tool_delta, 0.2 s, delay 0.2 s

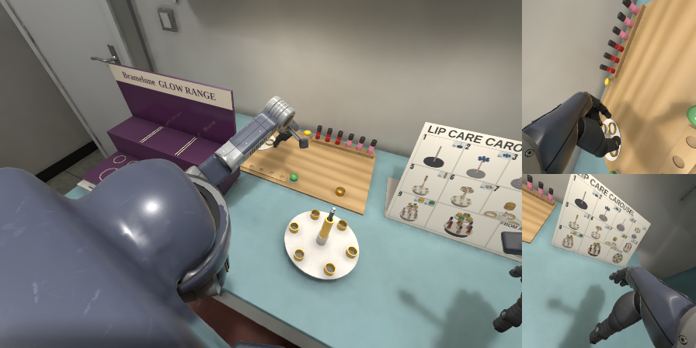R 419 411 111, 0 100 0, 77 0 63, 96, tips 15 -12 123, 21 106 124, 4 106 125, -13 107 122, -28 104 102. L 74 509 664, -30 91 29, -70 -1 -71, 23, tips 15 -20 124, 15 -74 126, 6 -43 74, -10 -40 66, -21 -39 60. Base. Head 51 46. Camera 606, 0 72 70, 100 0 0

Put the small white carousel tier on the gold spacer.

R500500500500500500500 L415466562485468475500t500500500i500500500m500500500r500500500l500500500 B500500500
